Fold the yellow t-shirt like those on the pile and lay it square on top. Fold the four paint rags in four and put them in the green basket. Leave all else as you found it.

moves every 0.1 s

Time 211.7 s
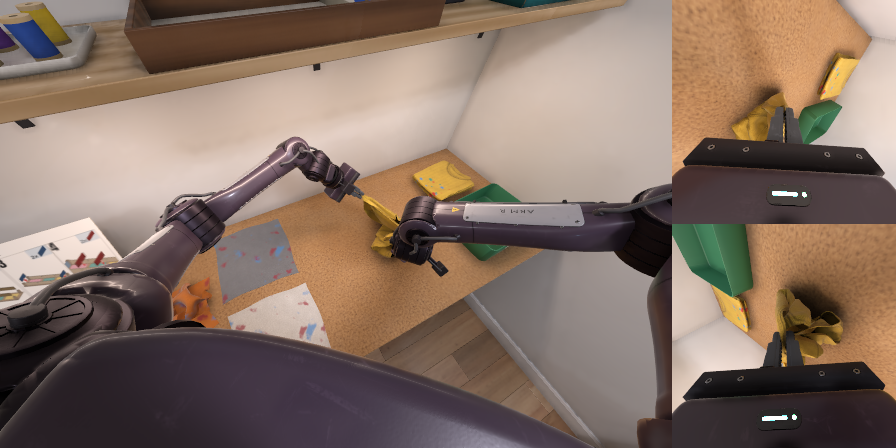C553 R563640346532574559441564451006e602549286 L528640388565574520559436549002e435587317

hold
hold
R500499499500499500500
hold
R501498498 L499498498
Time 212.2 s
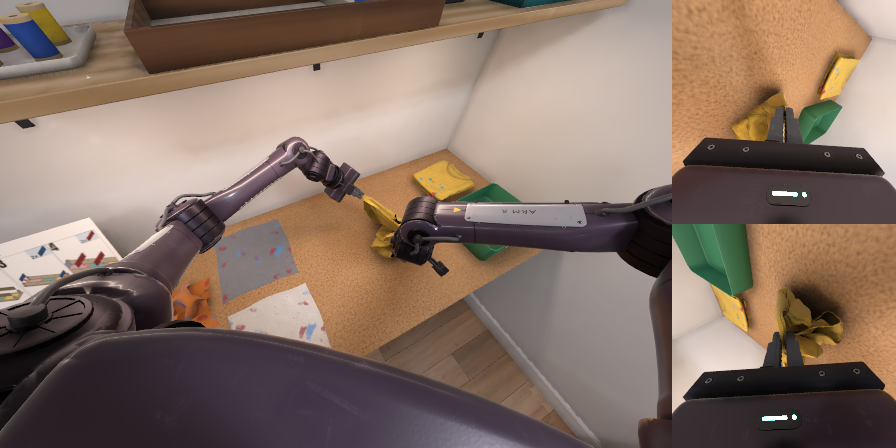C553 R563640346531574560441564451006e603549286 L528640388565574520559436549002e435587317

R501497498e499496500 L498497498500499500500
R502495497499498500500e503493497 L497495496500497501500
R504493496499497500500e508493495 L495493495500496501500
R506491495499496500500e511491492 L493491493499495501500
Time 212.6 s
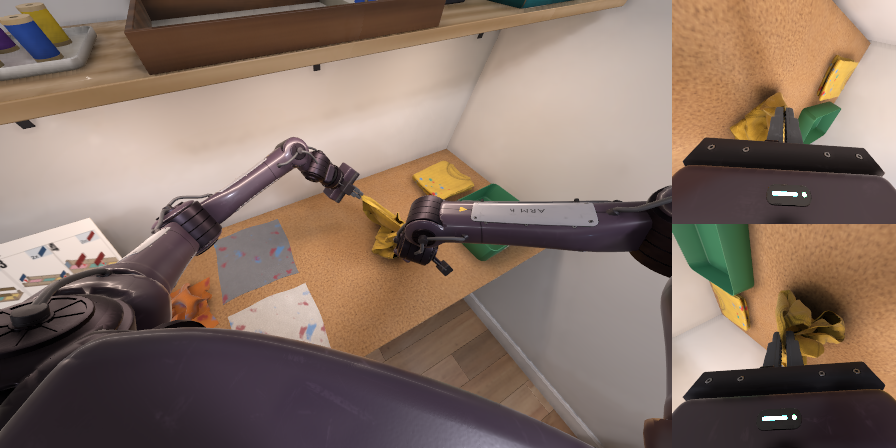C553 R564638345530575560442564449006e605546285 L527639387563574522558436551002e433587315

R507488496499495500500 L492488492499494501500
R507487495498494501500 L491487490500493502500
R508486494498493501500 L489485490500492502500
R509485494498493500500 L489485490499492502500
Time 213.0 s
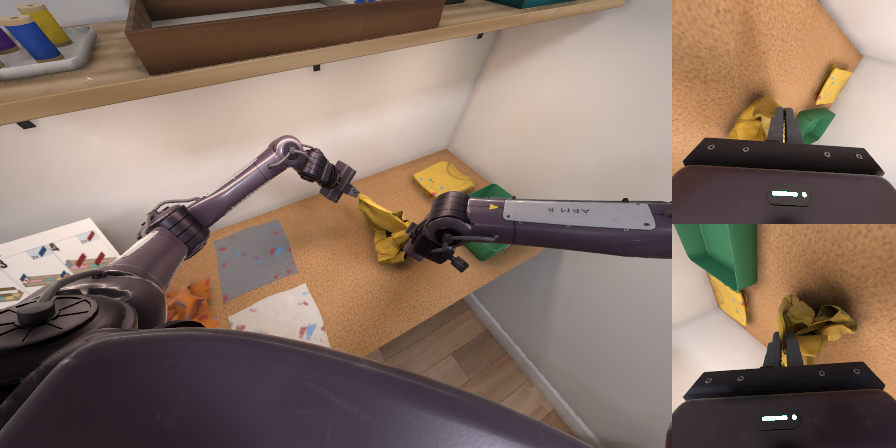C553 R567633344523576560447562442006e612541278 L523633383559576528553438557002e427588313

R510485494498493500500 L489486490499491502500
R510486495498493500500 L488485491499491502500
R509486495498494501500 L488485490499492502500
R508486495498494501500 L490486490499493502500
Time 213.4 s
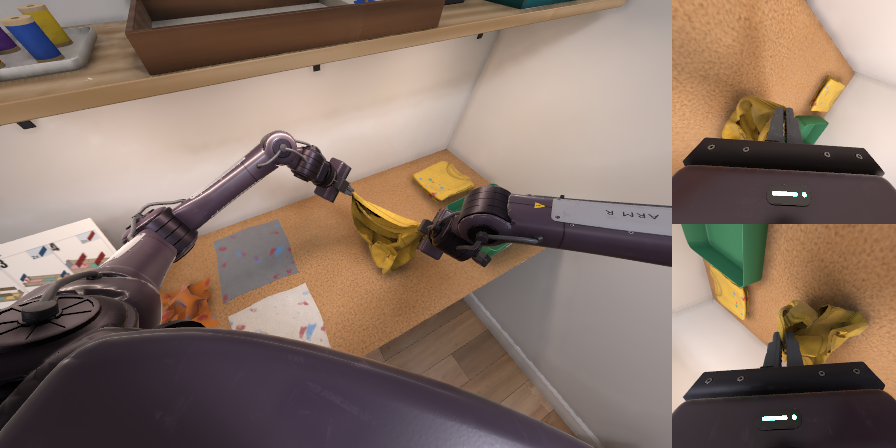C553 R571627342517578560453560435006e619537269 L517627380553578534547440565002e422587312

R507486495498494500500 L491488491499493502500
R506489496498495500500 L493490492499494501500
R505492497499496500500 L494491494499495501500
R503494498 L495494496499497501500
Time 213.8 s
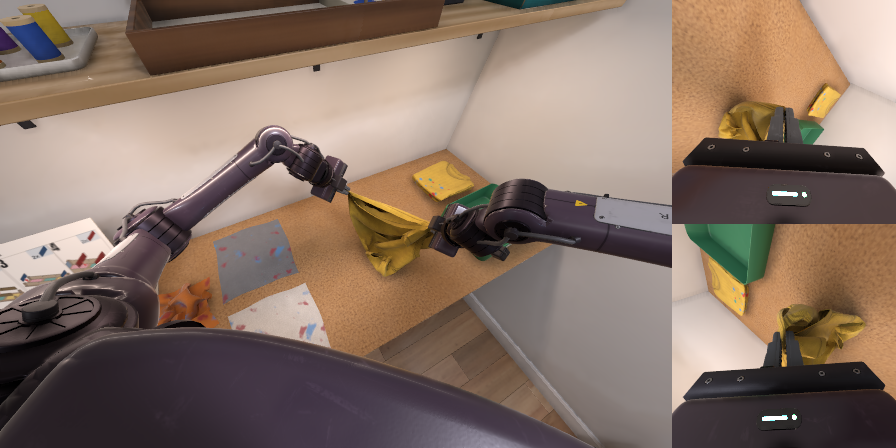C553 R574622341512580559458558430006e624535262 L514623377548580537542442570002e420586311

R502496498500499500500 L497496497500498501500
L499498498500499500500
hold
hold
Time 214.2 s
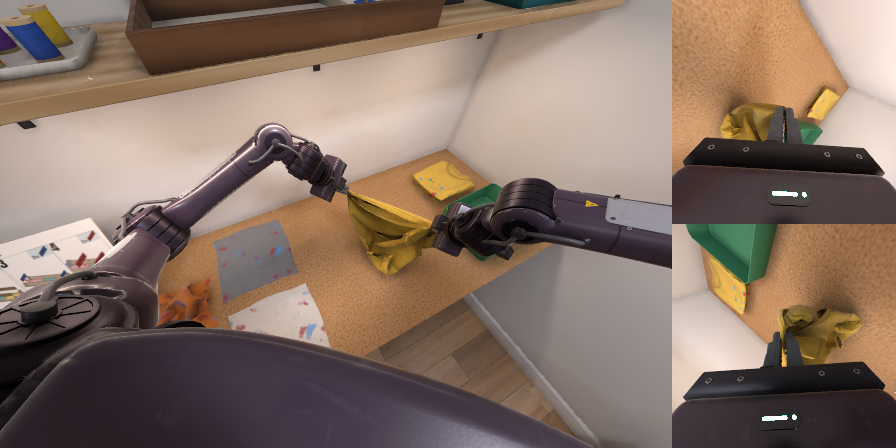C553 R574622340511580559458558430006e624535261 L513622376547580538541442571002e420585311

hold
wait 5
R499498498499499500500 L498499497
R499498496 L497498495500499500500
R498498494499499500500 L495498491499498500500
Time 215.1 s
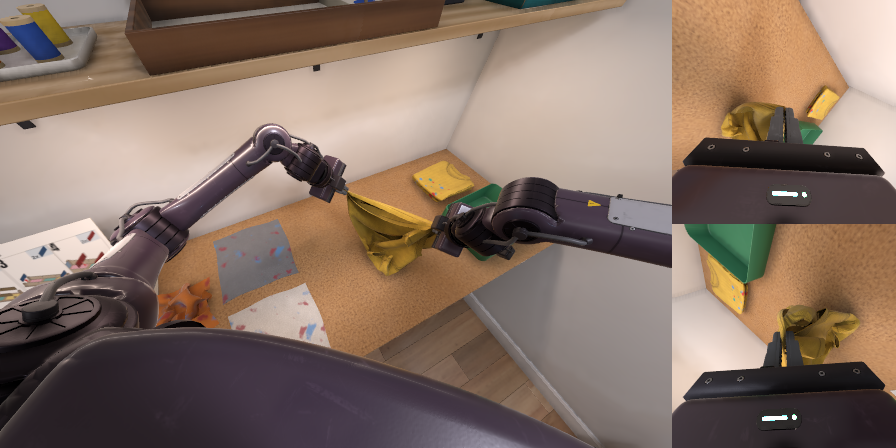C553 R574621339510581558459557429006e624535261 L513621375546580538541443571002e419585311

R497498492499498501500 L493498487498497501500
R495497490499497501490e501496496 L491497483498497501500
R493496488498496501500 L490496480498497501500e491496498
R492496486497496501500 L488497477497496501500e487489499
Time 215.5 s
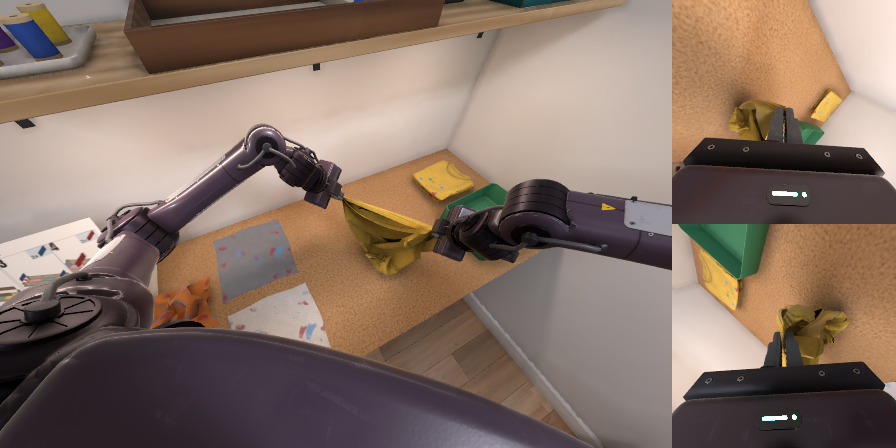C553 R571620335506582557462554425004e625533259 L509620367543582538538445575002e416584310

R492496485497496501500 L486496476497495501500e485485499
R492496485497495501500 L486496475497495502500e485482500
R492496485497495501500 L487496474496495502500e484481500
R492496485497495501500 L487496474496495501500e486481499
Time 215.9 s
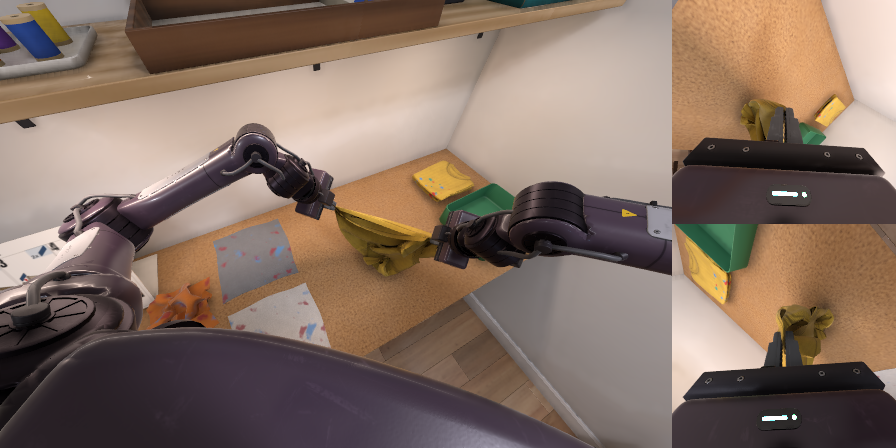C553 R568619329501585553466550420004e627532256 L503619357539584537533450580002e408577309

R492496485496495501500 L486497474497495501500e487483497
R492496485496495501500 L486497474497496501500e489482497
R492496485497495501500 L486496475497496501500e490483497
R493497486497495501500 L488496476497496501500e492485498
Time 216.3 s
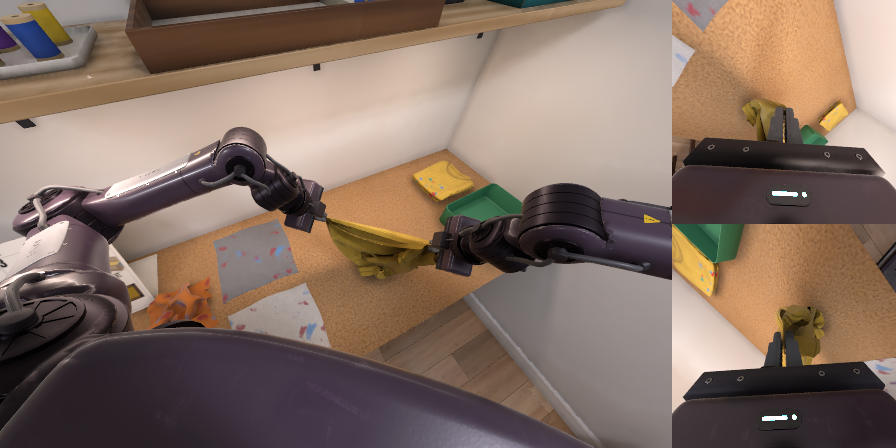C553 R564617323495587549472545415004e628531253 L497617346535587536528454584002e402569307

R494497487497496501500 L489497478497496501500e494486498
R495497489498497501500 L491498482497497501500e497488499
R496498491499498501500 L493498486498497501500e497492500
R497499494499498500500 L495498491499498501500e499493501
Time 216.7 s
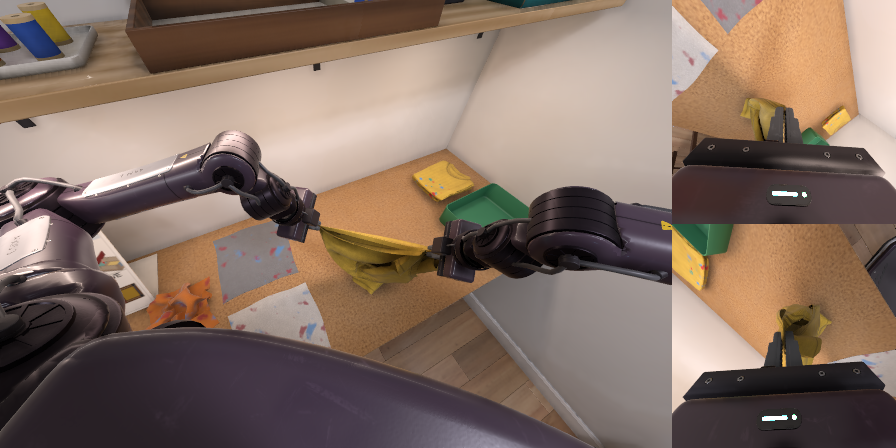C553 R562616319492588546475543413004e629531251 L493616339532588535525457587002e399563306

L497498495e498496500
R499499498 L498499497e500498500
L499500498
hold
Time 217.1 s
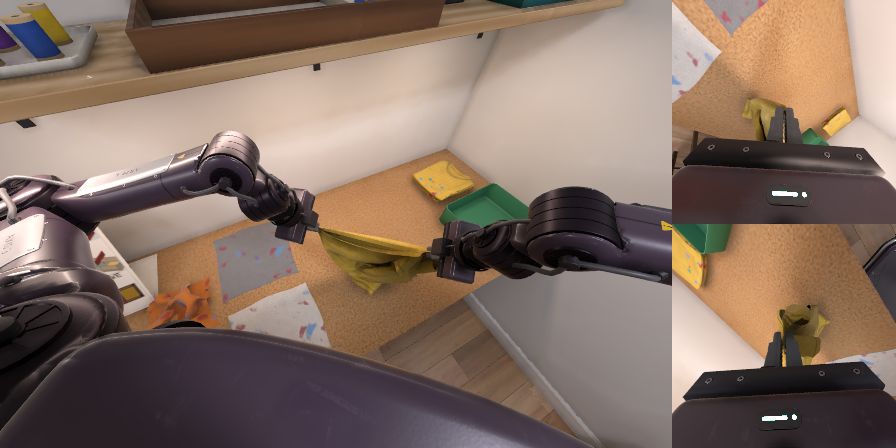C553 R562616319492589546476542413004e628531251 L492616338532588534525457587002e398562306

hold
hold
B500499501
B502494505
B504486514
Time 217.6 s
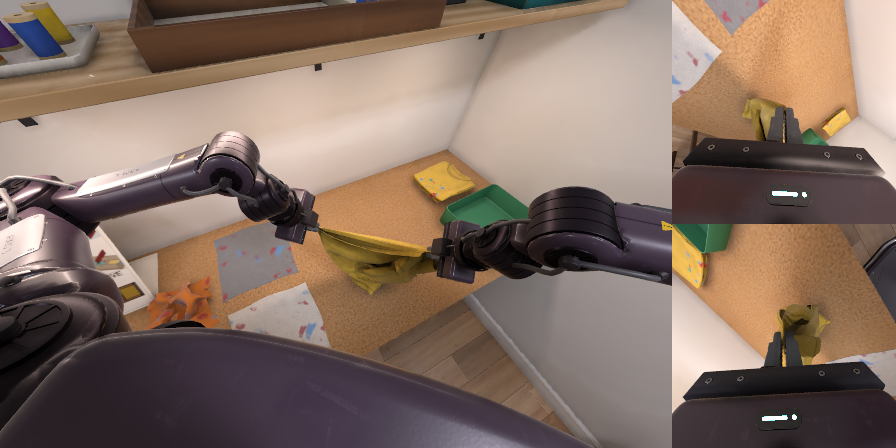C553 R562616319492589546476543413004e629531251 L493616338532588534525457587002e399562307

L502499499 B506477524
B509469532
B512461540
B514454547
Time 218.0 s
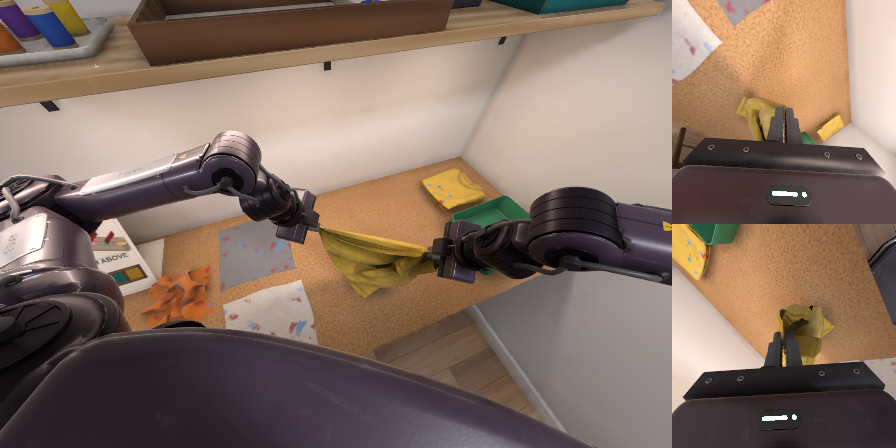C553 R562616319492589546475543413004e627531249 L493616338532588534525457587002e398562309

B516449554
B518445558
B519442561
B520439564
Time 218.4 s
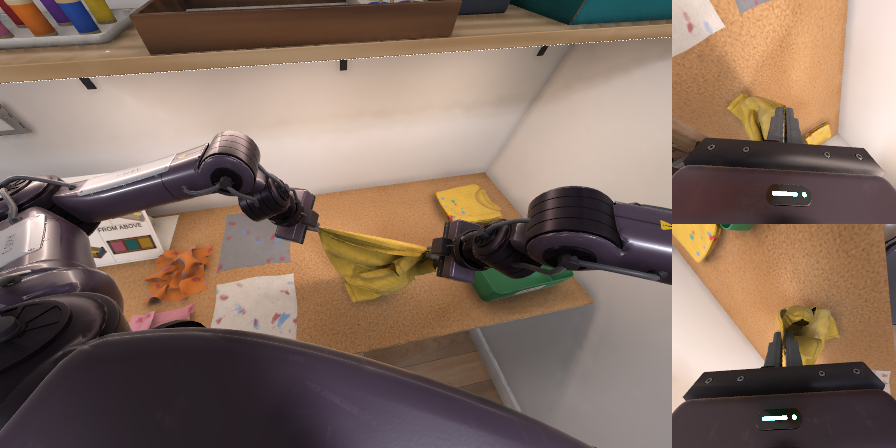C553 R562616319492589546476542413004e626531248 L493616338532588534525457587002e397562309

B520438566
B520439565
B520441563
B519443559
